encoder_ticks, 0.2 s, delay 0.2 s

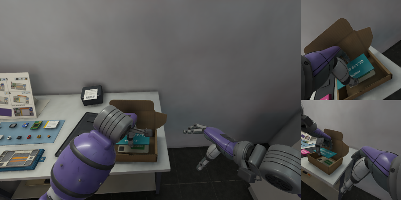R joints 30 62 -24 131 40 -34 47, 439 -139 124, 13 50 -85, 94 20 26, 96, tips 15 -12 123, 21 106 124, 4 106 125, -13 107 122. L joints 52 13 -32 115 3 -95 33, 510 69 93, 0 0 -100, -100 2 0, 40, tips 15 -9 124, 15 -84 125, 6 -45 63, -10 -43 55. Torso joints 364. Base. Camera 190 0 549, 76 0 -65, 0 -100 0
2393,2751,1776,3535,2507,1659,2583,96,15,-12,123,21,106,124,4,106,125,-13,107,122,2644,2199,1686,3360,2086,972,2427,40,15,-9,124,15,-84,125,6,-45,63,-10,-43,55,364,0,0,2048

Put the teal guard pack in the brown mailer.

2393,2752,1776,3535,2507,1659,2583,96,15,-12,123,21,106,124,4,106,125,-13,107,122,2600,2203,1675,3303,2058,1065,2441,25,16,-24,123,16,-70,124,6,-45,63,-10,-42,56,364,0,0,2048
